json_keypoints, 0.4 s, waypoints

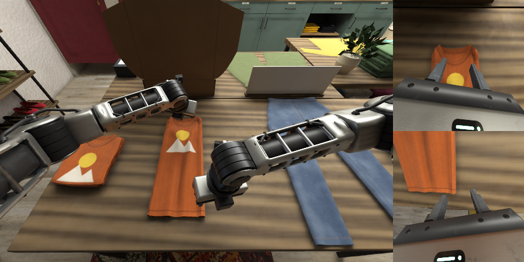R 268 -42 891, 5 9 -99, 23 -97 -8, 55. L 601 49 897, 53 -6 -84, -23 -97 -7, 55. Base. Head 0 49. Camera 118 0 1340, 66 0 -75, 0 -100 0
{"right": {"points": [262.4, -52.9, 1010.8, 259.5, -5.4, 894.5, 276.5, -78.2, 888.5]}, "left": {"points": [536.7, 57.0, 998.9, 591.8, 12.9, 894.7, 609.3, 85.9, 900.3]}, "base": [0.0, 0.0, 0.000], "head": [-0.001, 0.848]}

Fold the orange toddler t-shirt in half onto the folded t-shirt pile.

{"right": {"points": [300.2, -72.4, 1029.8, 291.0, -30.3, 911.7, 338.8, -88.1, 911.2]}, "left": {"points": [502.7, 166.4, 1027.4, 521.8, 102.9, 920.5, 570.0, 160.7, 921.3]}, "base": [-0.1, 0.0, 0.000], "head": [0.001, 0.848]}
